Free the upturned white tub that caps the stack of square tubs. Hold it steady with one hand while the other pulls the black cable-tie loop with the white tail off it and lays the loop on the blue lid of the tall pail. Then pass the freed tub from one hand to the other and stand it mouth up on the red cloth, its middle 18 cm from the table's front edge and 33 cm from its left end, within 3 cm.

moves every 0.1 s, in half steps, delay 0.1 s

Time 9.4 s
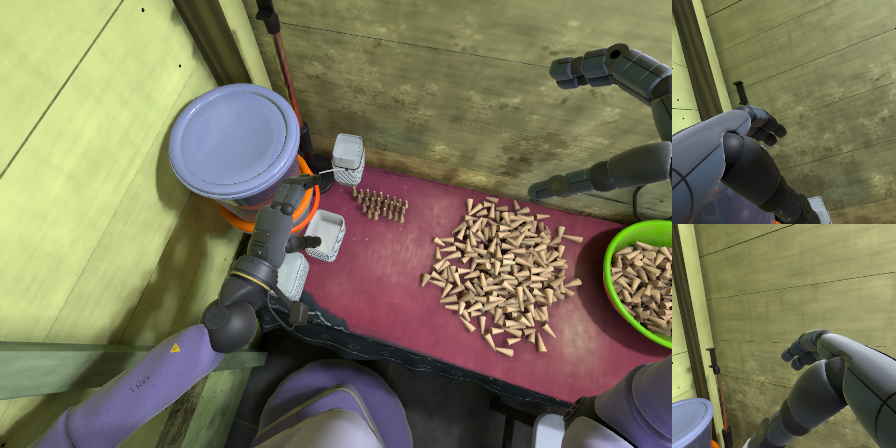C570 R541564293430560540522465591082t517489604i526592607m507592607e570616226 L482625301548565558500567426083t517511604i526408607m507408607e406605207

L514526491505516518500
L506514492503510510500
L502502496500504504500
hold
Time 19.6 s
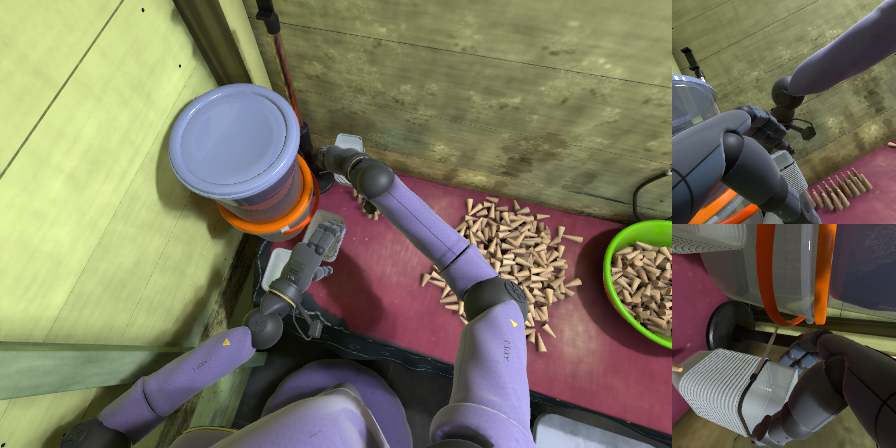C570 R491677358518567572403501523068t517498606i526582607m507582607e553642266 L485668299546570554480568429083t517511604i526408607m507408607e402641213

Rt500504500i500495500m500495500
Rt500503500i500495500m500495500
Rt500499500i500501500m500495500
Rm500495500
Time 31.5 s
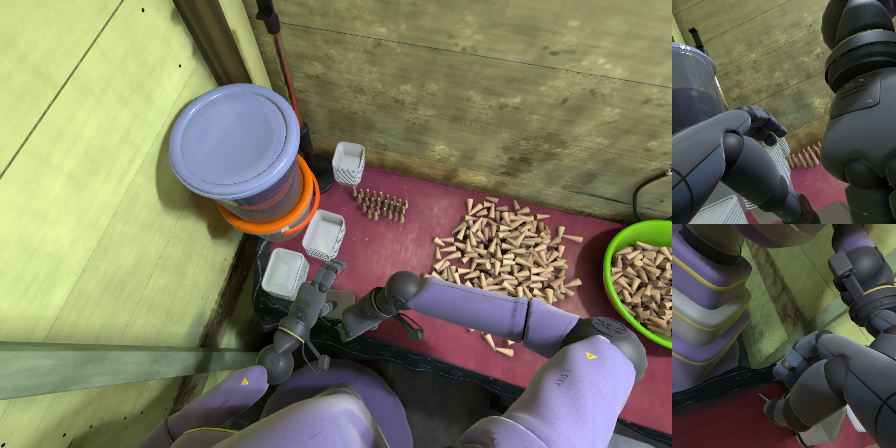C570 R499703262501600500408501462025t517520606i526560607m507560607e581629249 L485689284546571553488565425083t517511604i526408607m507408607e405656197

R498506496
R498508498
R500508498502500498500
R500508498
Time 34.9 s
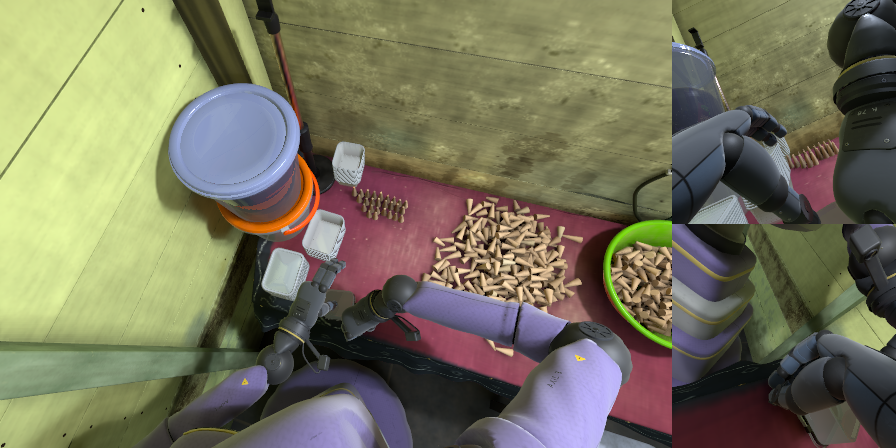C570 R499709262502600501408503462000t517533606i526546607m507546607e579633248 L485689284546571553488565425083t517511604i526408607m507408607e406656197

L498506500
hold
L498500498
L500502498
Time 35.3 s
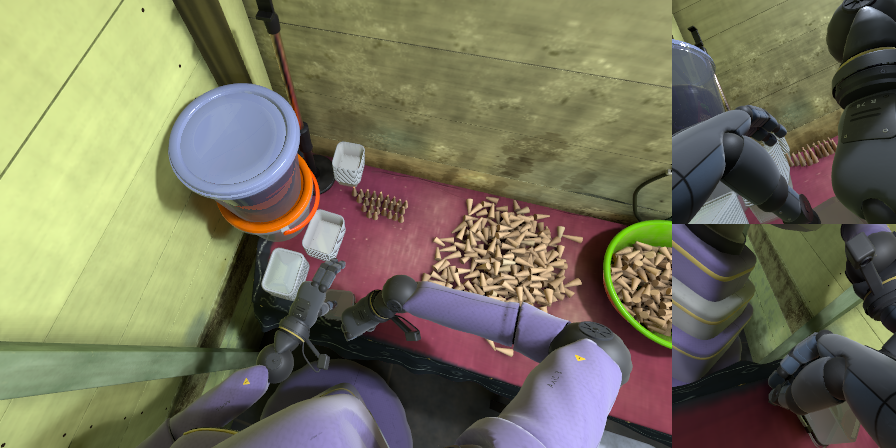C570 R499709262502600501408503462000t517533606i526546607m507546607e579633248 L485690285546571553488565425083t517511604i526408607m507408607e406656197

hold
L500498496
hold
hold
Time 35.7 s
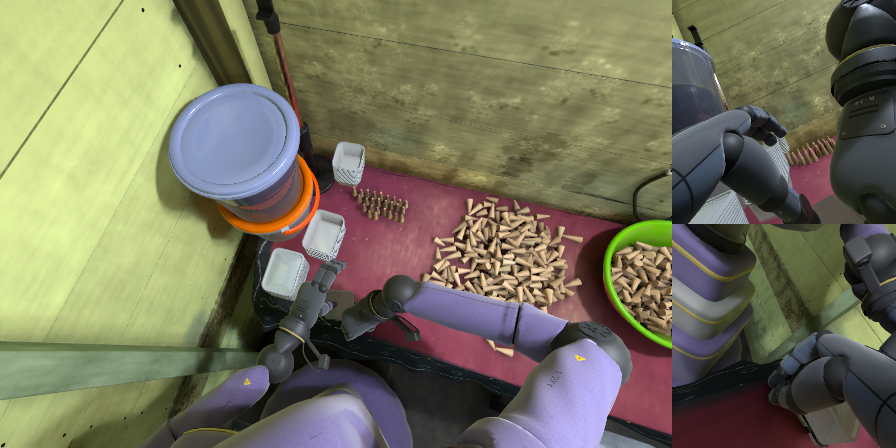C570 R499709262502600501408503462000t517533606i526546607m507546607e579633248 L485691285546571553488565425083t517511604i526408607m507408607e407657197

L500498498
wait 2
L500498498
L500500498
hold
L500500498
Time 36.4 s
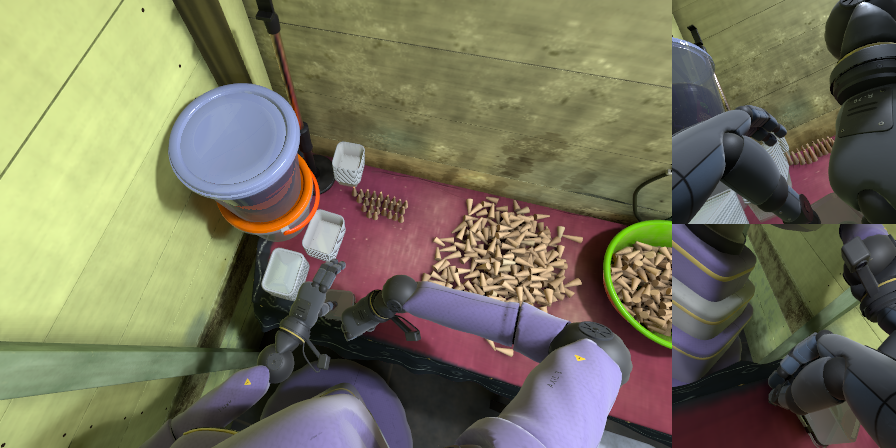C570 R499709262502600501408503462000t517533606i526546607m507546607e579633248 L485691285546571553488565425083t517511604i526408607m507408607e407657196

L500502498
hold
L498500498
hold
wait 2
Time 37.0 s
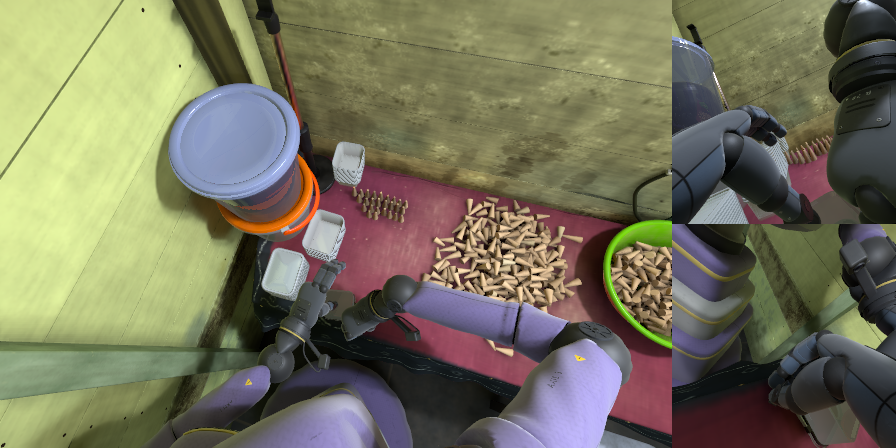C570 R499709262502600501408503462000t517533606i526546607m507546607e579633248 L485692285546571553488565425083t517510604i526408607m507408607e408657196

R500498498
R500492498
R500482498 L500500498t499502499
R500470498
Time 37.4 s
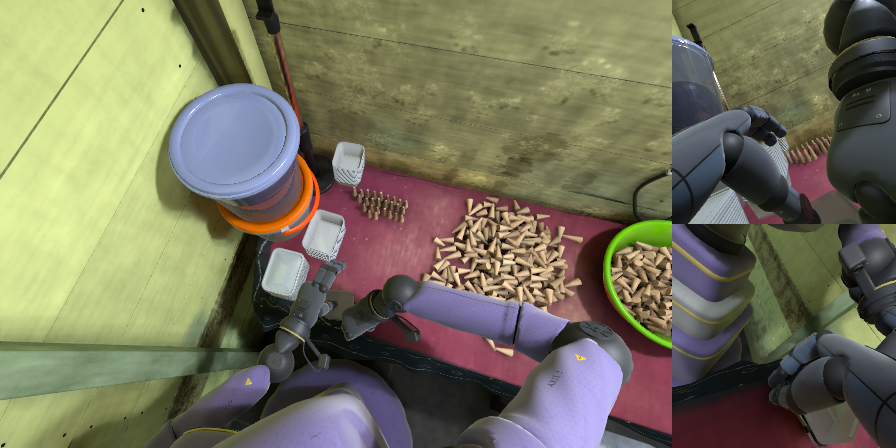C570 R499708262502600501408503462000t517534606i526547607m507547607e579633248 L485692285546571553488564425083t517510604i526408607m507408607e408657196

R500462498 L500498496
R498460498
R498462498
R498466498
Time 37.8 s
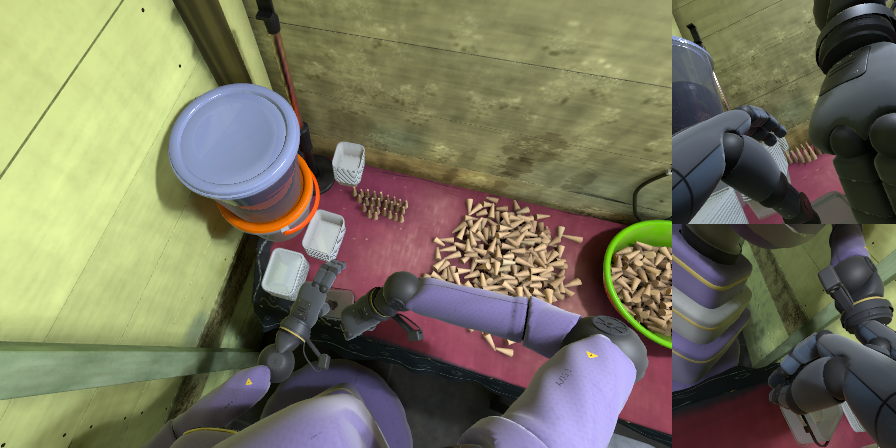C570 R499701262502600501408503462000t517534606i526547607m507547607e581629250 L485692285546571553488565425083t517511604i526408607m507408607e408657196

R500476498
R500484498 L498500498
hold
R500496498 Lt499502499
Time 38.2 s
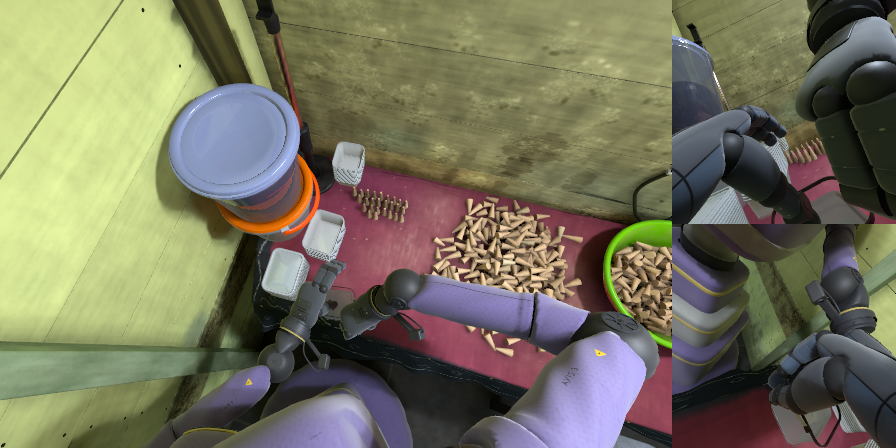C570 R499696262502600501408503462000t517534606i526547607m507547607e582626251 L485692285546571553488565425083t517511604i526408607m507408607e408657196

L500498498
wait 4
R498498498 Lt499502498
Lt499503498
Lt499504498
R500498498 Lt499504498
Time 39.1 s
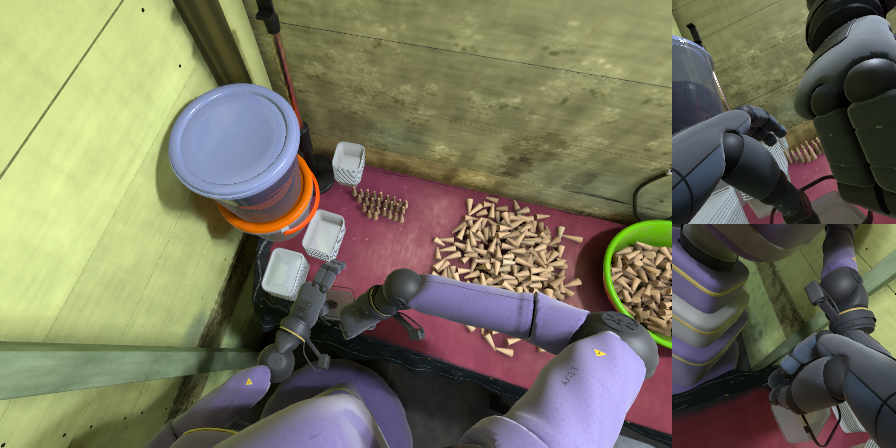C570 R499697262502600501408503462000t517534606i526547607m507547607e582626251 L485692285546571553488564425083t517512603i526408607m507408607e408657196

Lt499503498
L498494496
L498490494
L498478494t499500500
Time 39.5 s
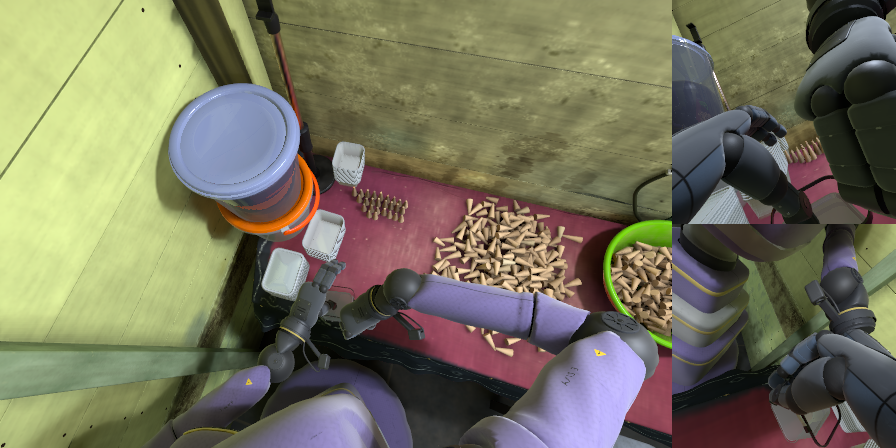C570 R499697263502600501408503462000t517534606i526547607m507547607e582626251 L485692285546571553488564424083t516514601i526408607m507408607e407657196

L496466492t500497503
R500496500 L494458492t501496503
R504494504 L493452490
R511488515 L493458490
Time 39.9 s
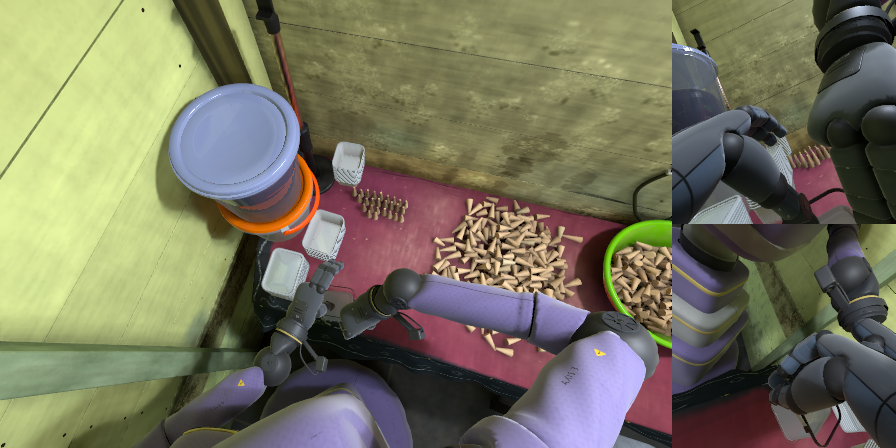C570 R499697263502600501408503462000t517534606i526547607m507547607e582626251 L484686284546571553488565425083t516512604i526408607m507408607e403656197

R519480527 L496468492
R528474543500502502500 L498480494e487490511
R539466556
R544462566500500502500 L500494498
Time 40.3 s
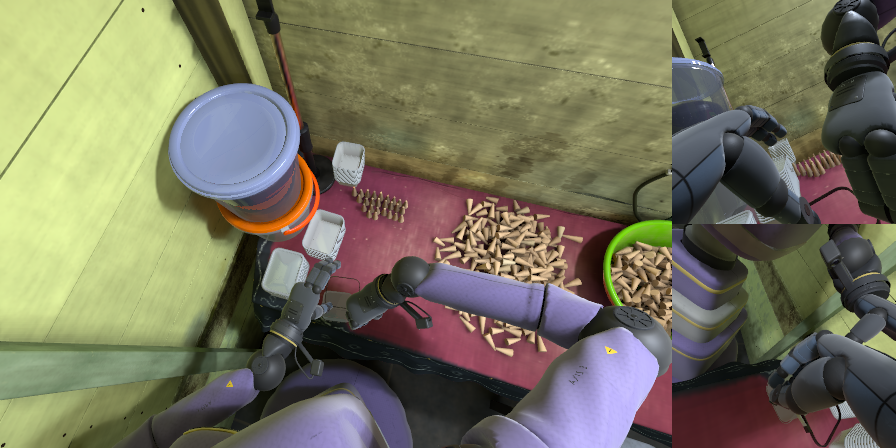C570 R503693269502600501407502462000t517534606i526547607m507547607e584620252 L483680282546571554488565425083t517511604i526408607m507408607e399654199

R544460566
R539456562498502502500 L500498498502502502500
R531446556498506500500 L498504496504504506500
R515434547500510500500 L498510496507506512500
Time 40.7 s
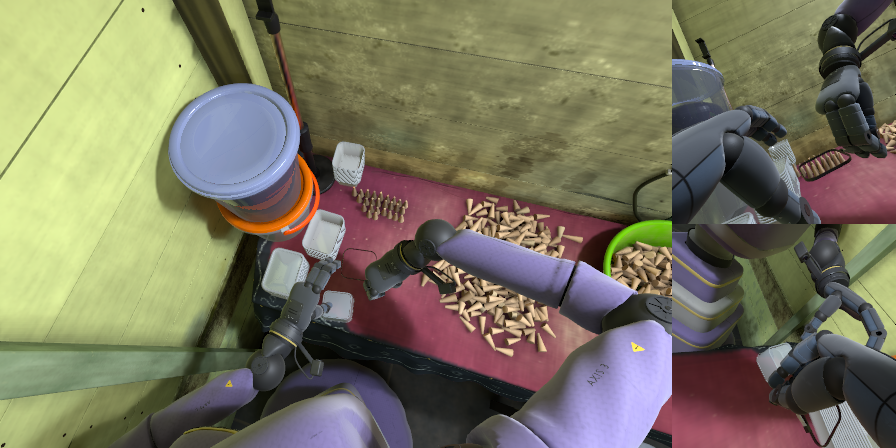C570 R511686281501600501407501463000t517534606i526547607m507547607e586611255 L483679282546571554488565425083t517511604i526408607m507408607e398654200

R498420534502516500500 L496518494511508517500
R483408525500520500500 L496522494515510523500
R473400519500524500500 L496528492517510527500
R469396516500526500500 L496530494518512529500
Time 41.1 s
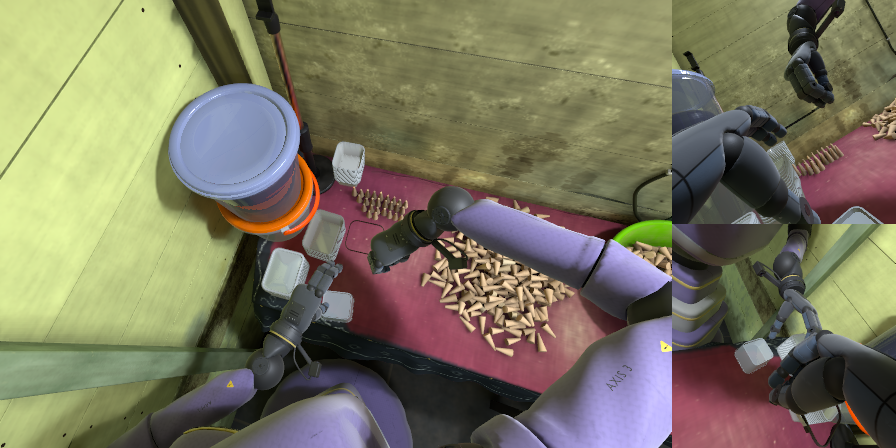C570 R513669292500600500404500473000t517534606i526547607m507547607e587601257 L483683282540572557475568431083t517511604i526408607m507408607e398654200

R469394514500526502500 L498530492518514529500
R469396516500526502500 L496528494518512531500e508506494
R467396516500526500500 L496530492518512531500e510506493
R467396514500526500500 L496530492518512529500e506502500
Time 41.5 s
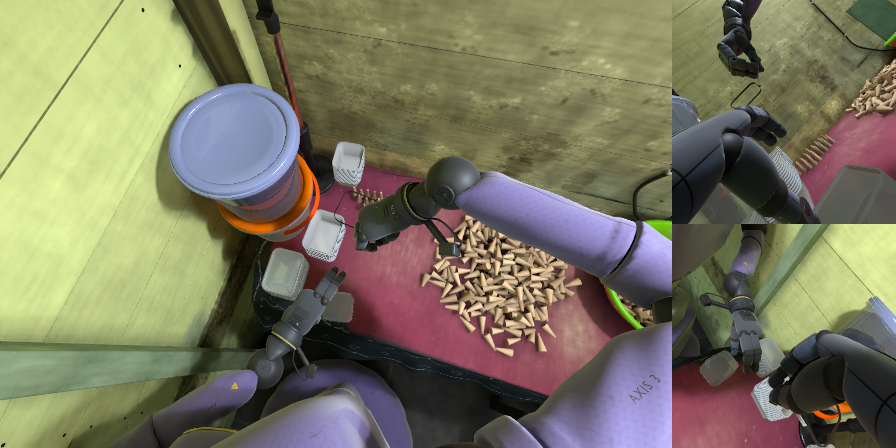C570 R506646296500600500400500493000t517534606i526547607m507547607e587593257 L482691281530572563453568444083t517511604i526408607m507408607e399654199

R469394514500526500500 L496530494518514529500e510506493
R467396514500526500500 L496530494520512529500e513510489
R465398516500526500500 L496530492520512529500e510504495
R461410518498524502500 L497524488518512531500
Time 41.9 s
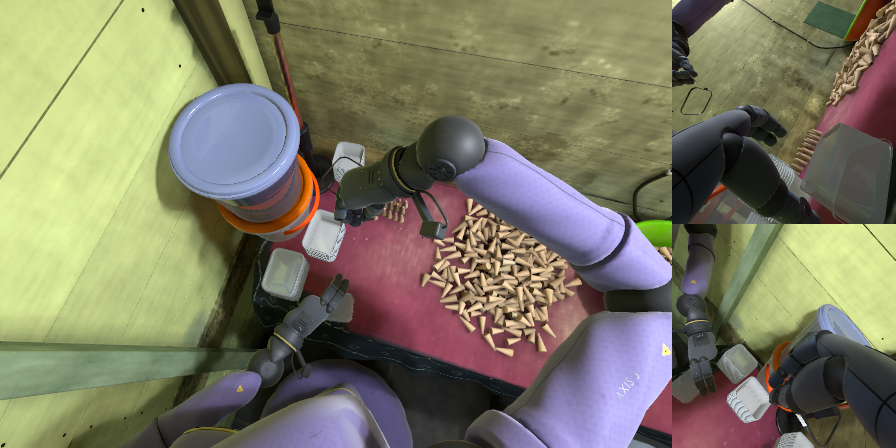C570 R499624300501600501401501512000t517534606i526547607m507547607e581605263 L480698281520568571434563459083t517511604i526408607m507408607e401656197

R453428519500520502500 L499514486518512531500e502502496
R443452521500516500500 L503504482518512529500e501508490
R433472524500512500500 L507496476518514529500e495508488
R425490526500510500500 L509488474518514529500e490504493
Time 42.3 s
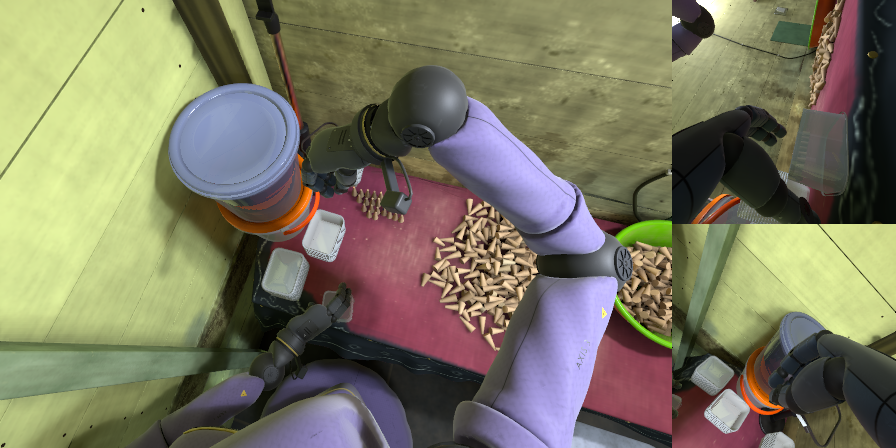C570 R489609305500600500404500527000t517534606i526547607m507547607e566608276 L480702278512562578417550474083t517511604i526408607m507408607e401657196

R421498528502508500500 L511484471518512531500e486498501
R421502528502508500500 L511482471518512531500e484492507
R421502528500508500500 L509482472520512531500e484490509
R423502528500508500500 L509482472520512531500e487486515
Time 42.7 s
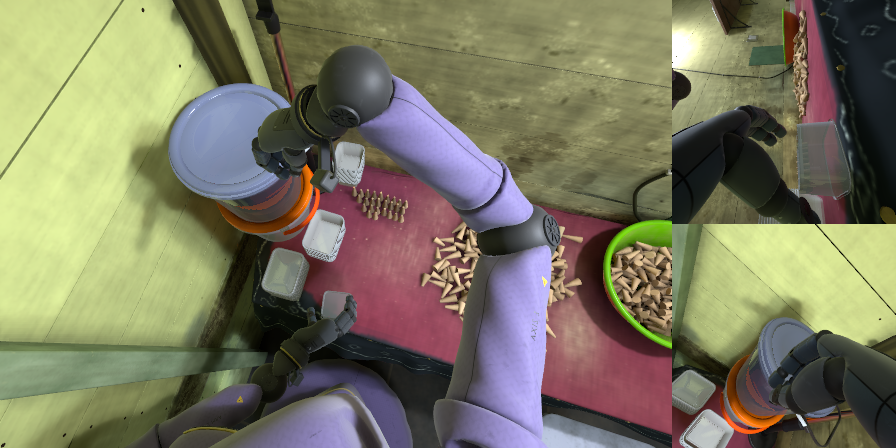C570 R473608312501600500406500533000t517534606i526547607m507547607e549610285 L483699273507553584406533488083t517511604i526408607m507408607e398656196

R421502528502508500500 L510482469518514531500e489486515
R427502526502506500500 L511484473516512529500e491490511
R435502523502506500500 L507486476515510525500e494494508
R449500519 L507488480513510519500e494494508
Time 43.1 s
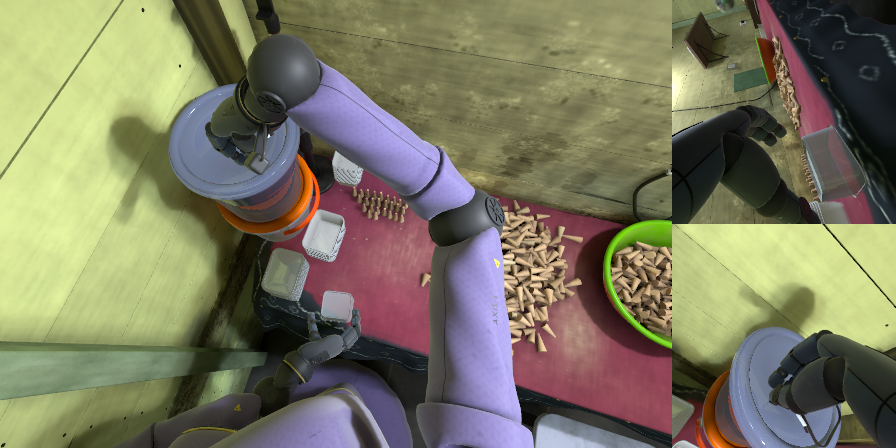C570 R456609319501600500408501539000t517534606i526547607m507547607e533608289 L484695267505543590401511500083t517511604i526408607m507408607e396654198

R464498510500504502500 L503490486509506514500e496492508
R482498503 L502494492504502508500
Rt501505498i500496498 L502496496502502504500
hold
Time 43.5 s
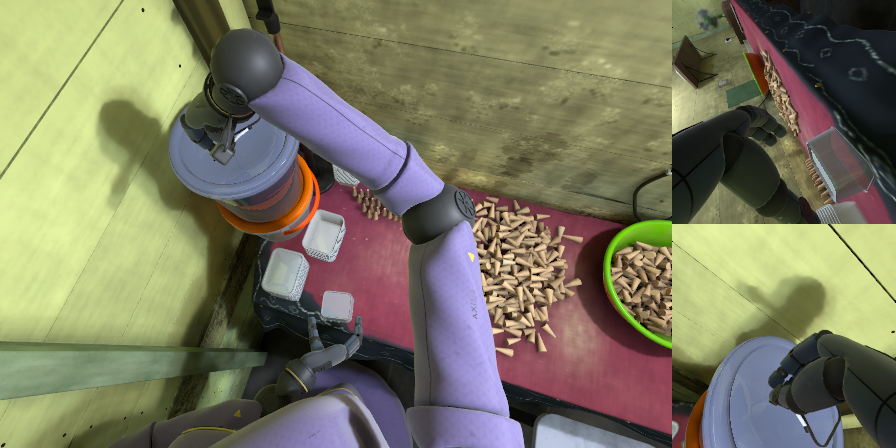C570 R448610322500600500409501541000t517534606i526547607m507547607e526607290 L485694265505537593400500505083t517511604i526408607m507408607e395653200

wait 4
L500498498
hold
hold
hold
L500498498
hold
hold
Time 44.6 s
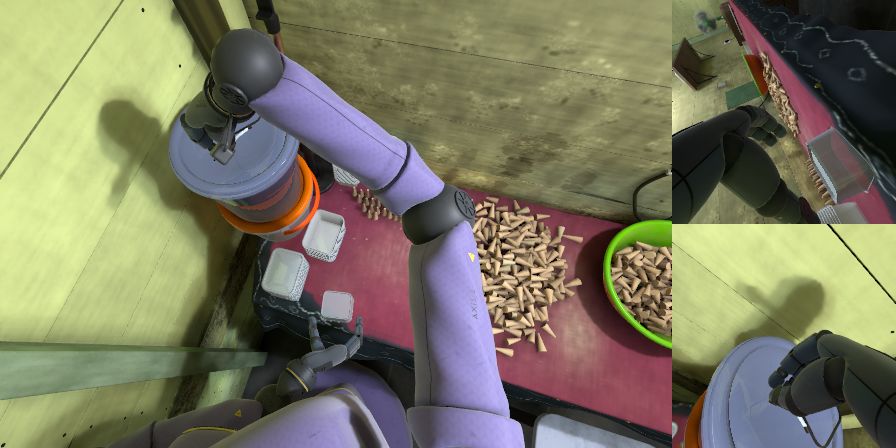C570 R448610322500600500409500541000t517533606i526546607m507546607e526607290 L486694265505537593400500505083t517511604i526408607m507408607e395652200

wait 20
L500502500
L498510502500502500500e505512486
L498520504502506498500e509522474
L494528508502506498500e513522473
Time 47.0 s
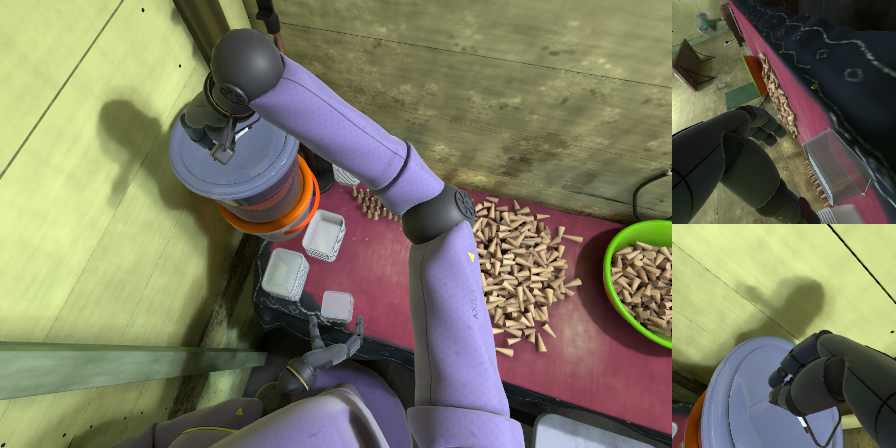C570 R448610322500600500409500541000t517533606i526546607m507546607e526607290 L486696265506537593400500506083t517511604i526408607m507408607e396654199

L497532512500506500500e521522473
L497532516500506500500e528522470
L499524516502506500500
L499516514
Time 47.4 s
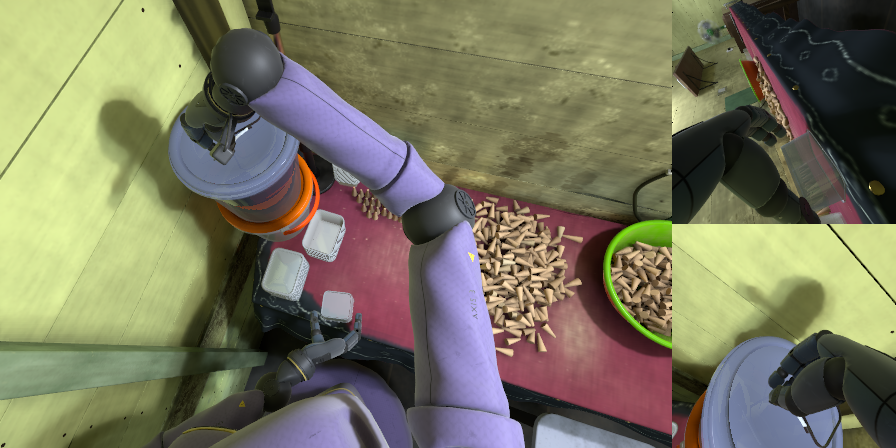C570 R448610322500600500409500541000t517533606i526546607m507546607e526607290 L485703269511536593401500511083t517511604i526408607m507408607e400659193

R498498498 L501508510
L500502506
hold
hold
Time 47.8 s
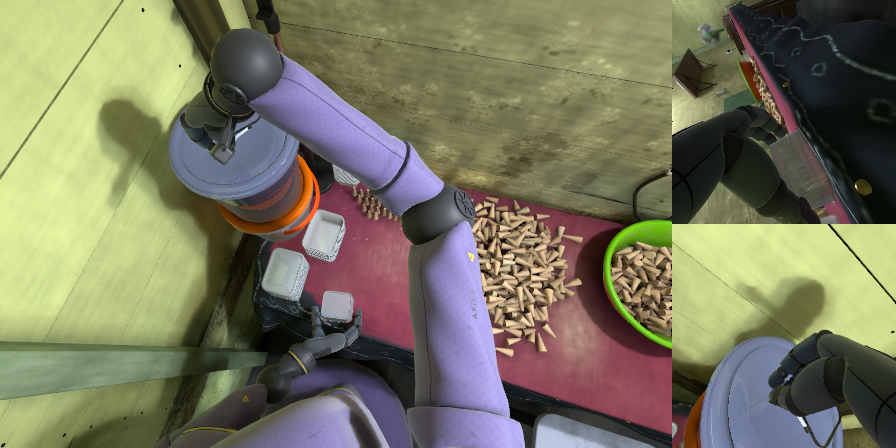C570 R448610322500600500409500541000t517533606i526546607m507546607e526607290 L485705271511536593401500512083t517511604i526408607m507408607e404660191

L500496498
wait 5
Lt500496501i500502500m500502500
Lt500489502i500505500m500505500
hold
Lt500492501i500505500m500505500
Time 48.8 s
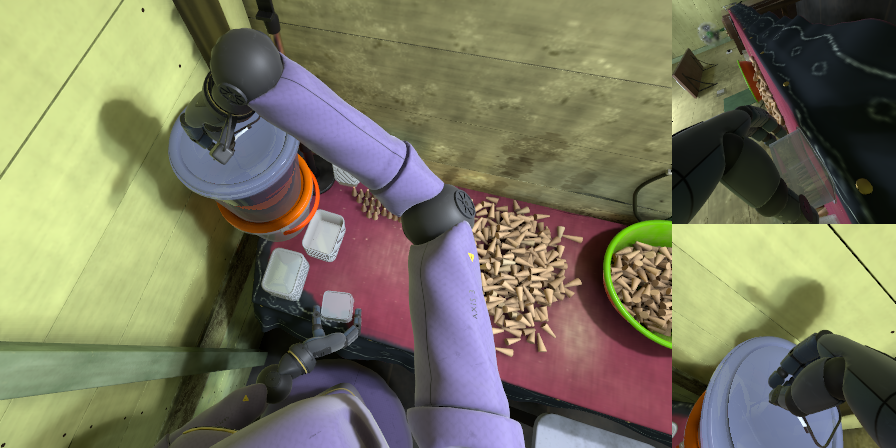C570 R448610322500600500409500541000t517533606i526546607m507546607e526607290 L485705271511536593401500512079t517505605i526411607m507411607e404660191

Lt500495500i500505500m500505500
Lt500496500i500505500m500505500
Lt500496500i500505500m500505500
Lt500499500i500499500m500505500
Li500499500m500505500
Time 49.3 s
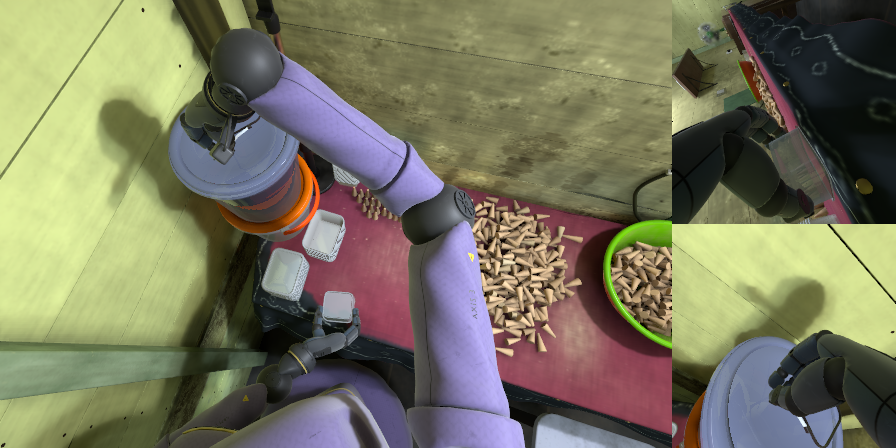C570 R448610322500600500409500541000t517533606i526546607m507546607e526607290 L485705271511536593401500512066t517499606i526417606m507417606e404660191

Lm500505500
Lt500499500
hold
Lm500505500
Lt500497500i500501500m500501500
Lt500493500i500504500m500502500
hold
Li500505500m500503500
Li500506500
Lm500503500
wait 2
R500498496
R500500496
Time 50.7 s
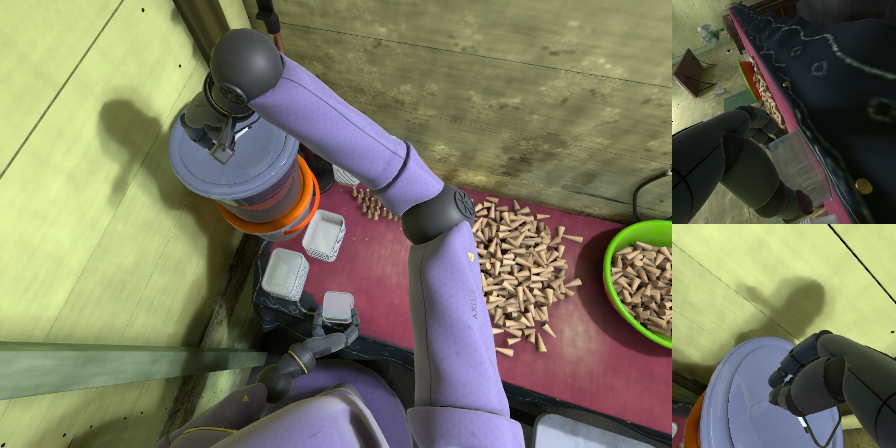C570 R448610322500600500409500541000t517533606i526546607m507546607e526607290 L485705271511536593401500512063t516497605i526419606m507419606e404660191

R500506496 Lt501494500i500504500
R500510496
R500514496
R500514496
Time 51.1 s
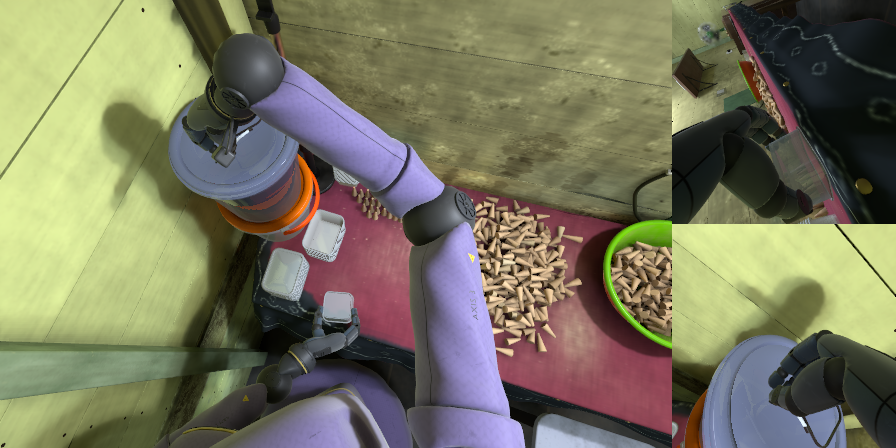C570 R448612322500600500409500541000t517533606i526546607m507546607e526608290 L485705271511536593401500512062t517497605i526419606m507419606e404660191

R500514496
R500514496
R498510496
R498504498
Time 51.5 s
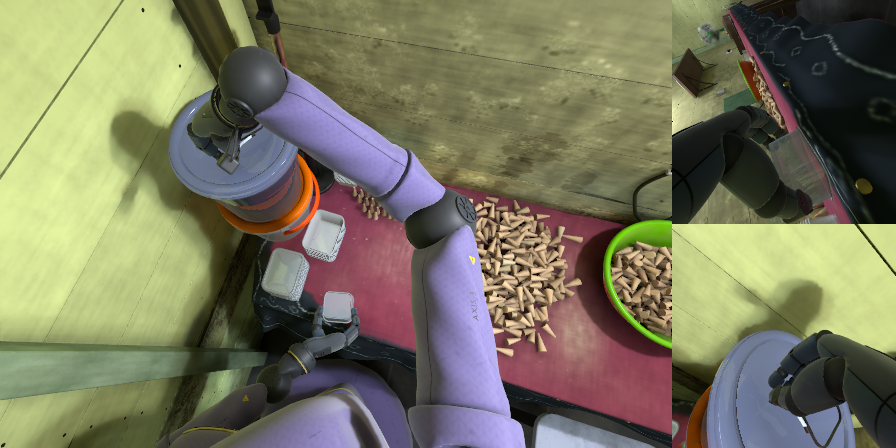C570 R448615322500600500409500541000t517533606i526546607m507546607e527611289 L485705271511536593401500512062t517497605i526419606m507419606e404660191

R500500496
hold
L500498498
hold
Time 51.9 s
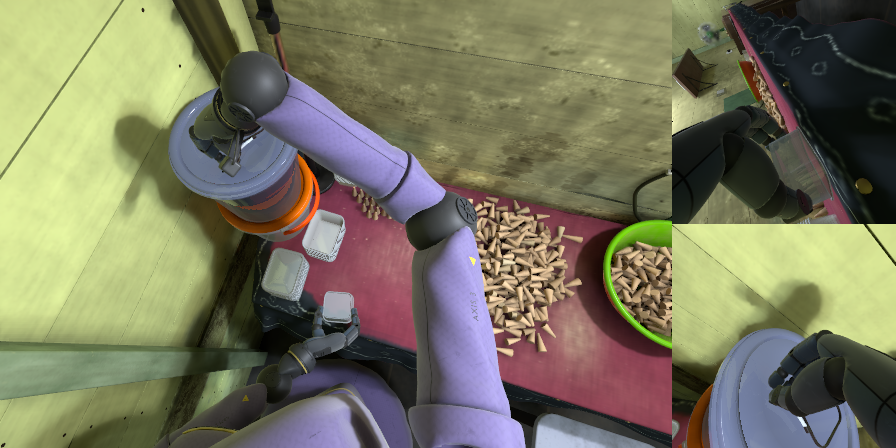C570 R448616322500600500409500541000t517533606i526546607m507546607e528611289 L485705271511536593401500512062t517497605i526419606m507419606e404660191

Rt500505499m500498499
Rt500502499i500498499m500499499
Rt500499500i500501500m500501500
Rt500498500i500503500m500503500
Rt500496500i500505500m500505500
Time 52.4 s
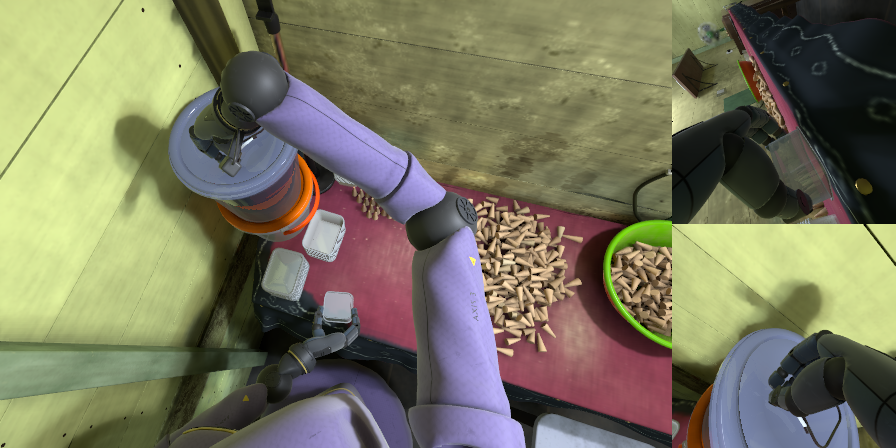C570 R448616322500600500409500541000t517532606i526547606m507547606e528611289 L485705271511536593401500512062t517497605i526419606m507419606e404660191

Rt500488499i500512500m500512500
Rt500477499i500523500m500519500
Rt500468499i500532500m500530500
Rt500466498i500534500m500530501
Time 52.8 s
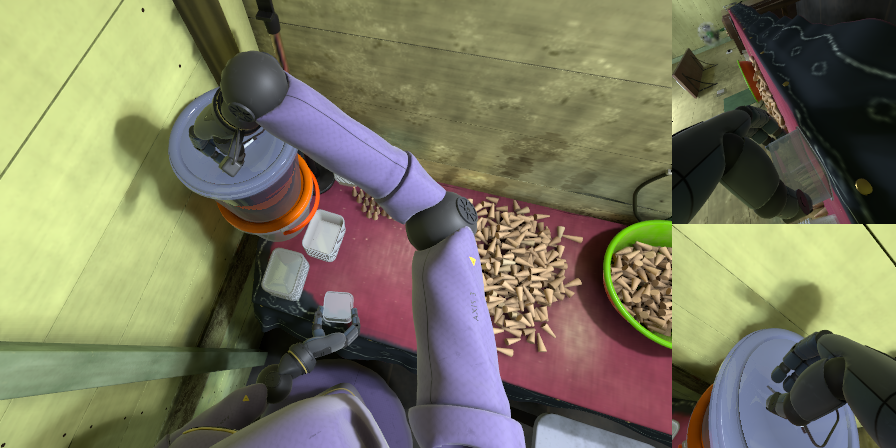C570 R448616322500600500409500541020t517522606i526558607m507558607e528611289 L485705271511536593401500512062t517497605i526419606m507419606e404660191

Rt500476498m500525499
Rm500514499
hold
hold
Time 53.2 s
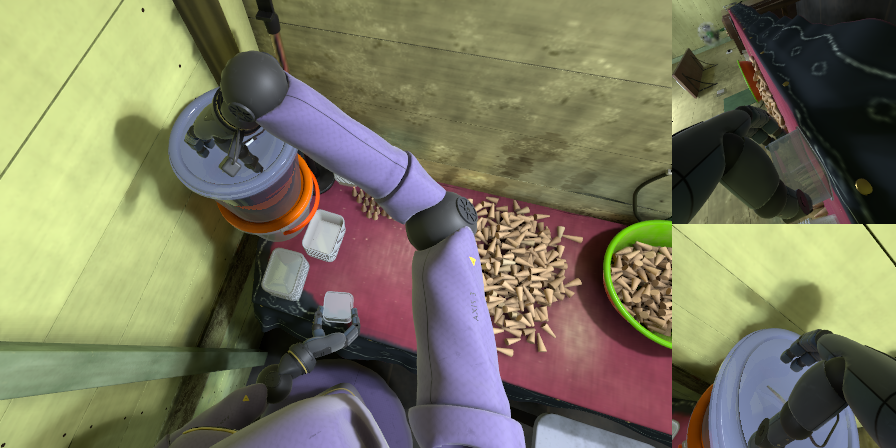C570 R448616322500600500409500541082t517490604i526590607m507590607e528611289 L485705271511536593401500512062t517497605i526419606m507419606e404660191

hold
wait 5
R498492498 L500492498
R498488498 L498486498
R500480496500498500500 L496474500
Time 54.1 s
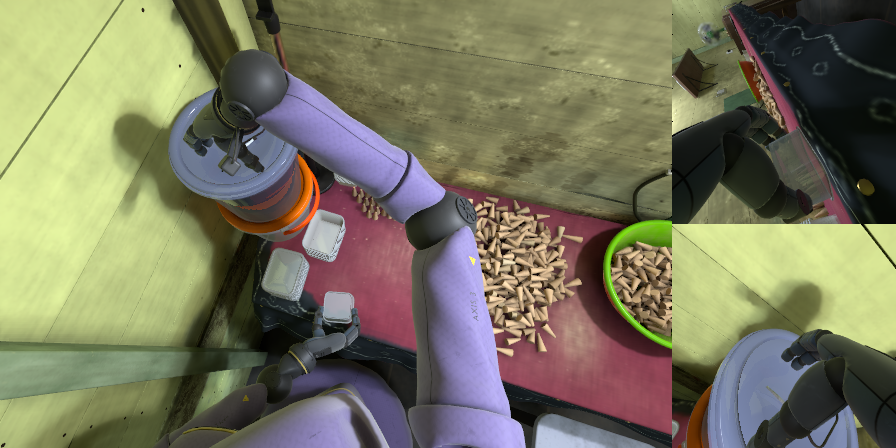C570 R448616322500600500409500541082t517489604i526592607m507592607e527611289 L485705271511536593401500512062t517497605i526419606m507419606e404660191

R502474496 L496466500502498498500
R504470500500500502500 L494452504504494496500
R506470502498500504500 L489440511508490496500
R510474503496498508500 L481432519512484493500
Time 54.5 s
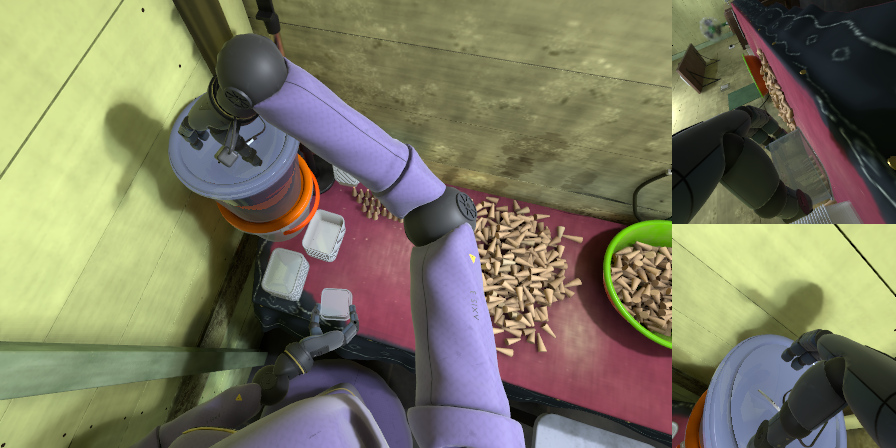C570 R449611322499600499409499541082t517489604i526592607m507592607e527609290 L484696272509534594400502509062t517497605i526419606m507419606e399657195

R514480503497498510500 L475428525515480489500
R518486505497498510500 L471422528519476487500e499514482
R518490505497498510500 L470420532521472487500
R518490507495498510500 L468420534521472487500
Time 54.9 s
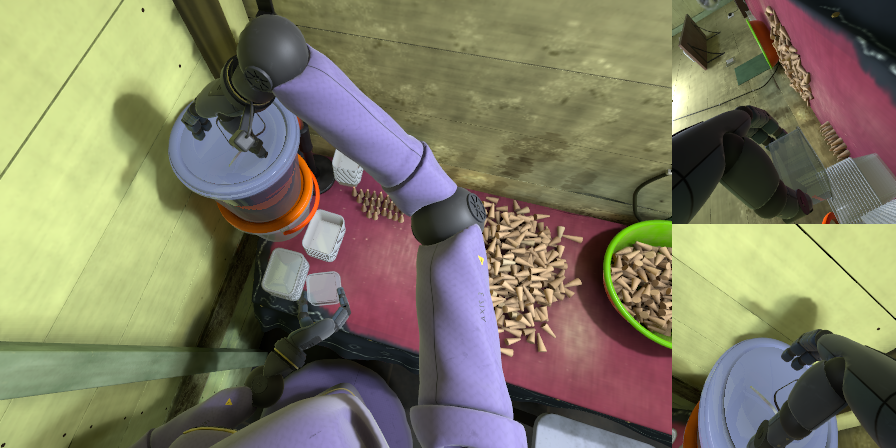C570 R452607324492600497408494539082t517489604i526592607m507592607e529608290 L478681278496522597401510494062t517497605i526419606m507419606e397657193

R518490507495498510500 L468420536521472487500e518506493
R518490507495498512500 L468422534521472487500e507490518
R518490507495498512500 L468420534521472487500e498476538
R518492499495498512500 L467428528523474487500e496472540
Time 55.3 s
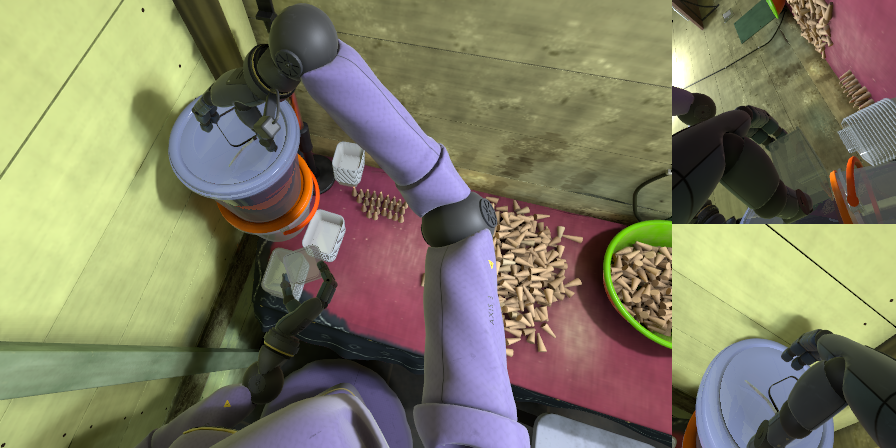C570 R456606326483598492408487538082t517489604i526592607m507592607e533610289 L471664286477509597405522476062t517497605i526419606m507419606e399658193

R517494487493498514500 L469440520525476487500e503484524
R516498467491496519500 L468460508525478487500e512500503
R517502451489496523500 L468480494527478487500e512508493
R516506431487494527500 L465502480529482488500
